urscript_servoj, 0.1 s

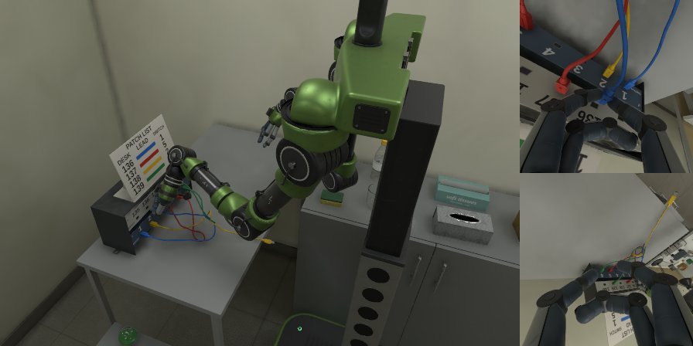R joints 38 -5 135 18 -92 -140, 433 -341 1136, 36 51 -78, -58 78 24, 4, tips 0 -21 146, 12 23 146, -12 -22 97. L joints -22 25 81 -41 -107 -40, 665 94 1046, 54 6 -84, -41 89 -21, 0, tips 0 10 145, 12 -13 143, -12 22 97. Torso joints 775. Base. Camera -89 918 1998, 31 -74 -60, -92 -39 0
servoj([0.6569, -0.0934, 2.3537, 0.3112, -1.6033, -2.4499]) # right
rq_move(246) # right
set_thumb([0.000, -0.021, 0.146]) # right
set_index([0.012, 0.023, 0.146]) # right
set_middle([-0.012, -0.022, 0.097]) # right
servoj([-0.3901, 0.4308, 1.4134, -0.7152, -1.8745, -0.7042]) # left
rq_move(255) # left
set_thumb([0.000, 0.010, 0.145]) # left
set_index([0.012, -0.013, 0.143]) # left
set_middle([-0.012, 0.022, 0.097]) # left
set_torso([0.775])
set_base([0.000, 0.000, 0.0000])

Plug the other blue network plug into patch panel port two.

set_thumb([0.000, -0.022, 0.145]) # right
set_middle([-0.012, -0.021, 0.097]) # right
servoj([-0.3775, 0.4693, 1.3584, -0.7010, -1.8567, -0.7021]) # left
set_thumb([0.000, -0.007, 0.136]) # left
set_index([0.012, 0.009, 0.132]) # left
set_middle([-0.012, 0.022, 0.098]) # left
